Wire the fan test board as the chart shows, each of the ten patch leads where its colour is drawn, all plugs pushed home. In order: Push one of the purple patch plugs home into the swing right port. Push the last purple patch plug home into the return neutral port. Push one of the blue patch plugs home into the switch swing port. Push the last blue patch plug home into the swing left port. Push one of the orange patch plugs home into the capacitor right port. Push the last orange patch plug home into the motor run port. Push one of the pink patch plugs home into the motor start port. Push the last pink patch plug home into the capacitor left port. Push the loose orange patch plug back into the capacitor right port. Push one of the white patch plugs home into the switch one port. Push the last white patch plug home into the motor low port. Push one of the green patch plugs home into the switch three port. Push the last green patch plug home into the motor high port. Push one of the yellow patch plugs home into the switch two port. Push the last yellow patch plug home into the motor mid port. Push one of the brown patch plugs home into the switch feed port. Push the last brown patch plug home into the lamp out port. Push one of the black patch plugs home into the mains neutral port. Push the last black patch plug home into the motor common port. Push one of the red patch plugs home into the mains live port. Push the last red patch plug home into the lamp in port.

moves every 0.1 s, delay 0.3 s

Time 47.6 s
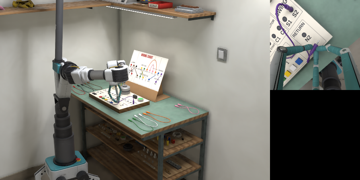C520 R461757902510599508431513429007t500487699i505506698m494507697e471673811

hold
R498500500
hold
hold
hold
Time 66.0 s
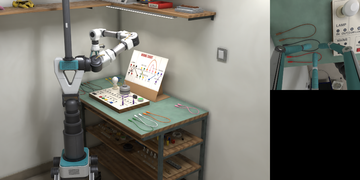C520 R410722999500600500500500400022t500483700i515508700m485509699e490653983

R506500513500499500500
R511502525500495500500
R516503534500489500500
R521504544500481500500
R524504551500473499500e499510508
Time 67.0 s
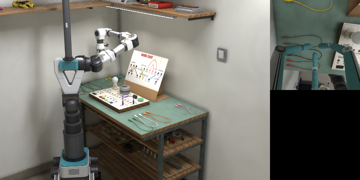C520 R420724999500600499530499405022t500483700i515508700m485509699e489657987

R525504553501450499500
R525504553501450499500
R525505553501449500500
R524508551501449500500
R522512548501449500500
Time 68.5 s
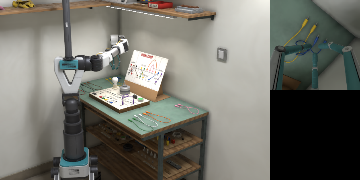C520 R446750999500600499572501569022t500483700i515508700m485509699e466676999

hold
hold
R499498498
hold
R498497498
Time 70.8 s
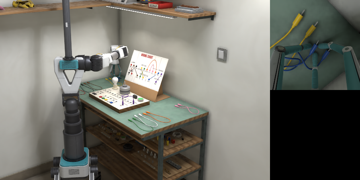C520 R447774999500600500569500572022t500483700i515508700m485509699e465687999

Rt500506500i495497500m504498500
Rt500500499i500499499m502499499
Rt500506498i495496498m506496498
Rt500508497i493495497m508495497
Rm506496498
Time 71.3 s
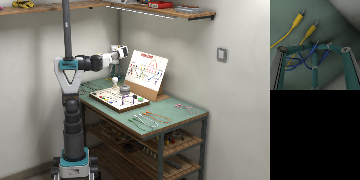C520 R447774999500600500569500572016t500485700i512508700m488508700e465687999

Rm505496498
hold
hold
R499497499t500510497i491493496m508493496
R499495499t500511497m509493496
R498490497i491493496
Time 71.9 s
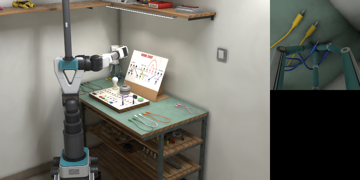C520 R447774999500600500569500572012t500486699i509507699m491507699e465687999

R497485495
R494478490
R490473484
R482469474e519480487
R476468463e523478484
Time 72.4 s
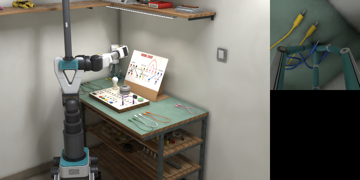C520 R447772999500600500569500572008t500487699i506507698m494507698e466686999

R469469452e526479480
R463471444e527481476
R459473437
R457474435499500501500
R456474434
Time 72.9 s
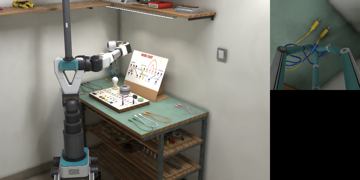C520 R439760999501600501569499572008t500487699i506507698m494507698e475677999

R456474434
R456475433
R456475433e505486491
R456475434
R456475434
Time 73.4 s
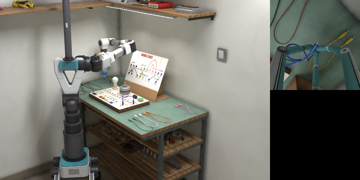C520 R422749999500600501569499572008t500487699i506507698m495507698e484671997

R456475434
R456475434e491483503
R457475434e485478505
R457474433
R456474434
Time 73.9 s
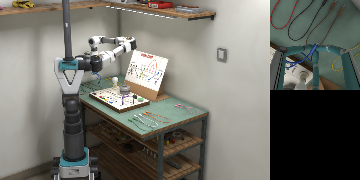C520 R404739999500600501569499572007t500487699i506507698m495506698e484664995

R456475434
R457476435e465469510
R459476436
R463478442
R468482451
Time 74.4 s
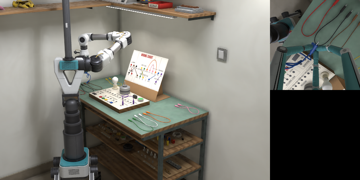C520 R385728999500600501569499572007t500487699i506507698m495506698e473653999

R476487464
R483490474
R491494485
hold
hold
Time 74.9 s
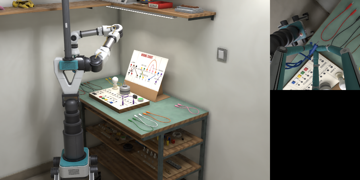C520 R370720981500600500569499572007t500487699i506507698m495506698e456639999

R499499499
hold
hold
hold
hold
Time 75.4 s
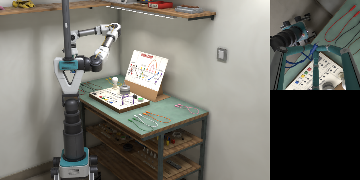C520 R369719978500600500569500572007t500487699i506507698m495506698e453638999

R499500499
hold
hold
hold
R498499499
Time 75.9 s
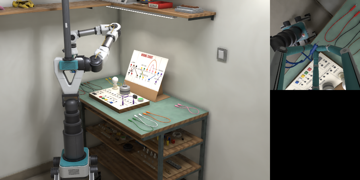C520 R368719978500600500569500572007t500487699i506507698m495506698e453638999

R498499500 B500501498
R497499500500499500500e502499498 B499501496
Re502499498 B499501495
R497499499501498500500 B499501494
R497499500 B499502493
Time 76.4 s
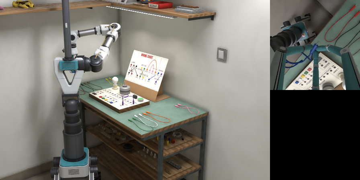C520 R368719978500600500569500572007t500487699i506507698m495506698e453638999

R497500501500498500500 B499502492
R496499501500498500500 B499502491
R496499501500497500500 B498502490
R495499501500497500500 B498503488
R495499501500497500500 B498503487
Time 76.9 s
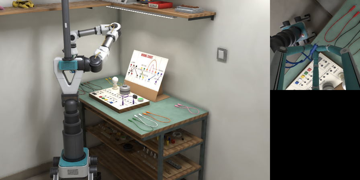C520 R368719978500600500569500572007t500487699i506507698m495506698e453637999

R494499502500497499500 B498504486
R494499502500496499500 B497504485
R494499501500496500500 B497504484
R493499501500496500500 B498504484
R494499503500496500500 B498504483
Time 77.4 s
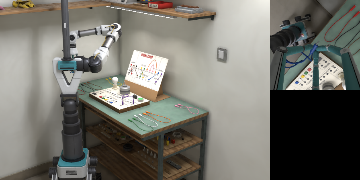C520 R368719978500600500569500572007t500487699i506507698m495506698e454637996

R493499503500495500500 B497504481
R492499503500495500500 B497504480
R493499502501495500500 B497505480
R492499503501495500500 B497505479
R492499504500495500500 B496505478
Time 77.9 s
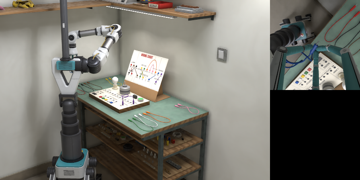C520 R368719978500600500569500572007t500487699i506507698m495506698e455638991

R491499503500495500500 B496505478
R492499504500494500500 B496506478
R491499504500494500500 B497506477
R491499504500494500500 B497506476
R490499504500494500500 B496506475
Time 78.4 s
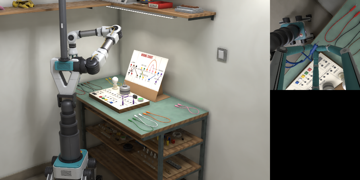C520 R368719978500600500569500572007t500487699i506507698m495506698e456639984

R491499504500494500500 B496506475
R490499503500494500500 B496506474
R490500504500494500500 B496506474
R491499504501494500500e494500503 B496506474
R490499504501493500500e494499503 B496506474
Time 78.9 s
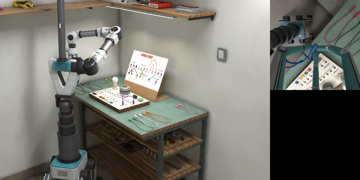C520 R367719978500600500569500573007t500487699i506507698m495506698e456640977

R490499504501493500500 B496506474
R490499504500493500500 B496507474
R490499504500494500500 B496507474
R490499505500494500500 B496507473
R490499505500493500500 B496506474
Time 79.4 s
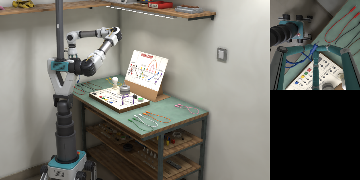C520 R367719978500600500569500573007t500487699i506507698m495506698e455640969

R491499504500493500500 B496506474
R491499504500493500500 B496506474
R491499504500494500500 B496506474
R490499504500494499500 B496506475
R490499505500494499500 B496506475
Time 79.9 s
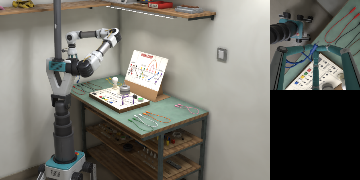C520 R367719978500600500568500573007t500487699i506507698m495506698e454641962

R490499504500494500500 B496506475
R490500504500494500500 B496506475
R491500504500494500500 B496506476
R491499504500494500500 B497506477
R491499504500494500500 B497505478
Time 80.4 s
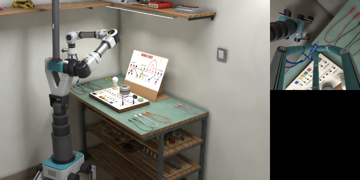C520 R367719978500600500568500573007t500487699i506507698m495506698e452642955

R491499504500495500500 B497505478
R492499504501495500500 B496505479
R492499503501495500500 B497505480
R492499504500495500500 B497505481
R492500504500495500500 B497505481
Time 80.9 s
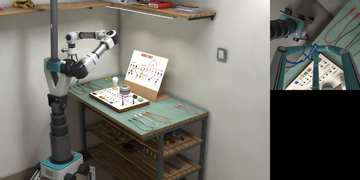C520 R366719978500600500568500573007t500487699i506507698m495506698e450643949

R493499504500496500500 B497504482
R493499502500496499500 B497504483
R494499502500496500500 B497504484
R494499502500496500500 B498504485
R493499503500496500500 B498503486
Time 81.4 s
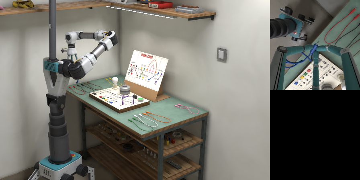C520 R366719978500600500568500573007t500487699i506507698m495506698e448643944

R494499503e497499502 B498503487
R495499502500497500500e497500502 B498503488
R495499501e498498500 B499503489
R495500502500497500500e499500501 B498502490
R496500502e500501501 B498502491
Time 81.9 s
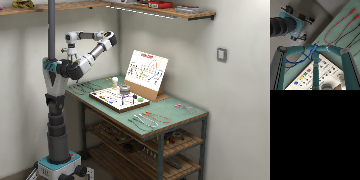C520 R366719978500600500568500574007t500487699i506507698m495506698e446644941

R496499501500498500500 B499501493
R496499501 B499501494
R497499502500498499500 B499501495
B499501496
R497499500 B500501497
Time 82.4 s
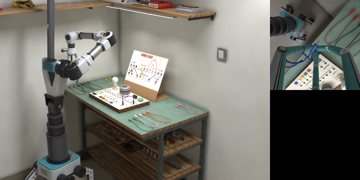C520 R366719978500600500568500574007t500487699i506507698m495506698e445643938

hold
hold
hold
R498499500
hold
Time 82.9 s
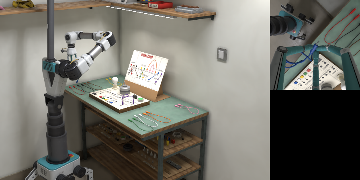C520 R366719978500600500567500574007t500487699i506507698m495506698e444643937

hold
R502501499500504500500
R506504498500509500500
R513508497501519499500
R517511496501529499500
R522513496502541499500e512492479
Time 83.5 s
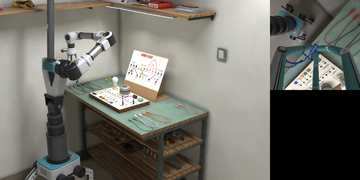C520 R366719978500600500568500573007t500487699i506507698m495506698e444643937

R525515495502551499500e512489476
R527516495503558499500e511487474
R528517494503562499500e509487475
R528517495504564500500e508488475
R528517495504564500500e507488476
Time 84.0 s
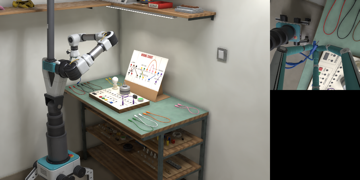C520 R374724977502600501593498536007t500487699i506507698m495506698e448641930

R528517495505564500500e505488477
R528517495505564500500e504488478
R528517495505564501500e503488478
R528517495505564501500e502488479
R528517494506564501500e501489481
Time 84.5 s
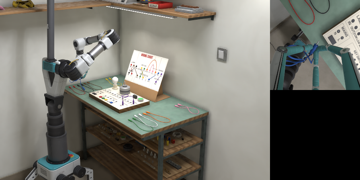C520 R387732975504600504584498446007t500487699i506507698m495506698e452635920

R528517494506564501500e500489482
R528516495507563502500e499489483
R529517495507562502500e499490485
R529520494507557502500e506500487
R527523491506550502500e519517489
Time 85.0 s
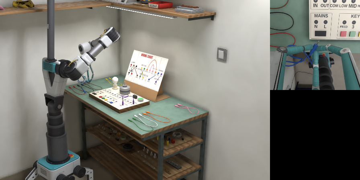C520 R400740973508600506505506400007t500487699i506507698m495506698e452630912

R521527484504539502500e526527489
R515528478503528501500e527530489
R506528473502516500500e523528490
R500524472501508499500e517521492
R495518475e511513495
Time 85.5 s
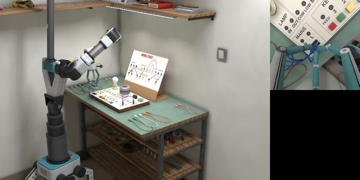C520 R413751969510599508428513432007t500487699i506507698m495506698e458634905

R494512480e505506497
R494506488e502501498
hold
hold
hold
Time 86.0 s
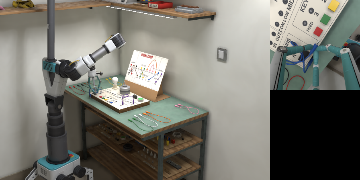C520 R414759958511599509421514440007t500487699i506507698m495506698e462639904

R498505499t500508497i496495498m503495498e505507500
R497510499t500507498i498496499m501496499e508514503
R496515499499500500500t500506498i500496499m500497499e508518508
R496515500497500498500t500505499i501497500m499497500e506519515
R495511502492501493500t500504499i501497500e491509535
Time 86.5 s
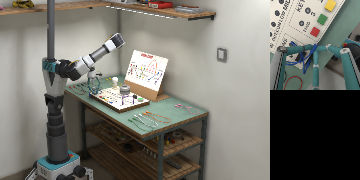C520 R413760957511599508422514440008t500487699i506507698m494506698e462639904

R494507504486503488500i501497500m498498500e475500554
R494503506481504483500
R493503507477505480500t500504499i502498500m498498501
R493504507476505478500
R494505507475506478500m498498501
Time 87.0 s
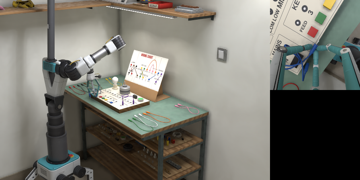C520 R413766957517598500422514439009t500486700i507507698m494507698e460644916

R494506506476506478500t500503499
R495507506476506479500i499498500e454540556
R496507505476506479500m501498499e460550549
R497507504476506480500t500502500
R497506503479505482500t500503500i500498500m499499500
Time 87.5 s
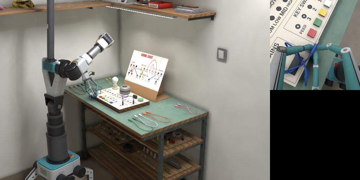C520 R412766958545583466422518440011t500487699i509507698m492507699e437648947

R497505502484504486500e475540523
R498503501491503491500m499499500e488527512
R499501500496501496500
hold
hold
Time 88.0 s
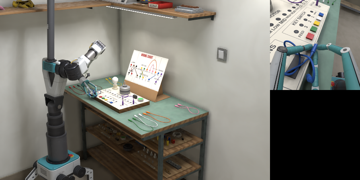C520 R412767958560552439422521440011t500487700i509507699m491506699e420667964

R499499499500500500500
hold
Rt500507498i494495498m505496499
R499497499t500508497i492494497m507495498
R500491498502500502500t500509497i491493496m508495497
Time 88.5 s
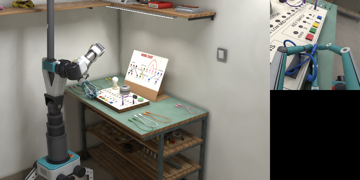C520 R412767958561547437423521440011t500487700i510507699m491506698e419670965

R502481496506500504500t500511496i489492495m510494496
R505469493512500508500t500512496i487490494m512492495
R509456489519499511500t500513496m512492495
R515449485524499515500t500514495i485489493m514491494e552427435
R521448481529499518500t500516494i483488492m516490492e561427412
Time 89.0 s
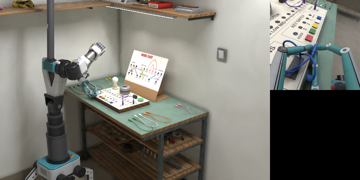C520 R412765958560550438422521441008t500489699i508507699m493505698e421667964

R526452478530499520500t500517494i481487491m517489492e567440393
R529461475529499519500
R531471474527500518500
R531479474526500517500
R532485475524500516500t500515494i484487492m515490493
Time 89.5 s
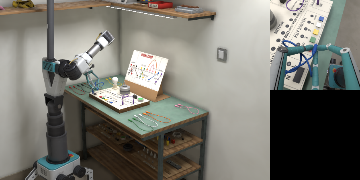C520 R418747953546580462418523447007t500490699i508508699m494505698e443639935

R532490475522500514500t500511496i488490494m511492495
R533495475521500513500
R533498474520500513500
R534500474520500513500
R534503473520500513500
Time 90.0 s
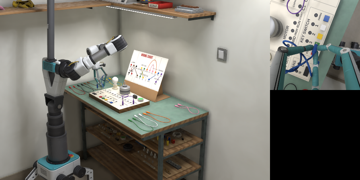C520 R431739945523597498413520455007t500490699i508508699m494505698e468641881

R535505474520500513500
R536513472520499513500
R539521471519499513500
R534530473516500511500
R527533479512500507500
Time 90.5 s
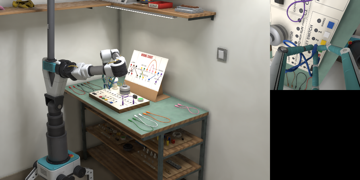C520 R445740936503596527409514460007t500490699i508508699m494505698e467675831

R516531487
R508525494503500501500
R503516498
hold
hold
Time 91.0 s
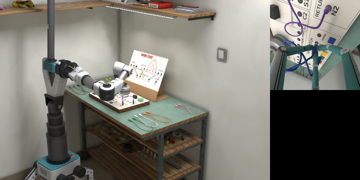C520 R458751927488587548408509461007t500490699i508508699m494505698e448703807

hold
hold
hold
hold
hold
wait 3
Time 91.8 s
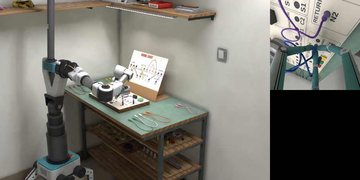C520 R459755926488587549408509462007t500490699i508508699m494505698e446703806

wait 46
R498499501
R498501502498500500500
R497503505495500500500
R497506508492500500500e521476516
R496509511490500499500
R496510510491500499500
R496508507494500499500
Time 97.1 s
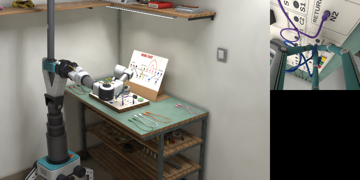C520 R459756927488588546408507462007t500490699i508508699m494505698e448702807

R497506503497500500500
R498505501
R499504501
R499503500
R498502500t500512496i487489494m512491495
